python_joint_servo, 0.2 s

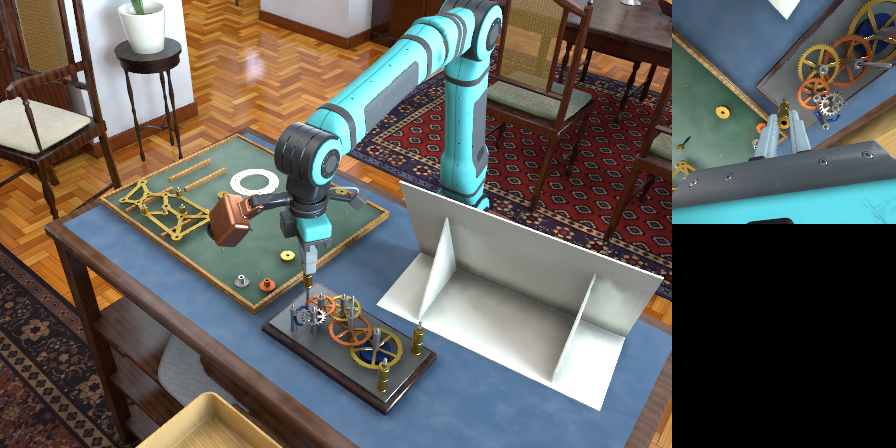R joints 1 11 89 0 80 34, 773 -18 116, 0 0 -100, 58 81 0, 16. Base. Camera 1415 454 820, -66 -43 -61, -56 83 3
arm.servo_j([0.026, 0.197, 1.549, 0.001, 1.391, 0.598])
arm.gripper.move(0.016)
base.move(0.000, 0.000, 0.000)

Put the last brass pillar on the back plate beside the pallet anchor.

arm.servo_j([0.025, 0.199, 1.561, 0.002, 1.379, 0.598])
arm.gripper.move(0.000)
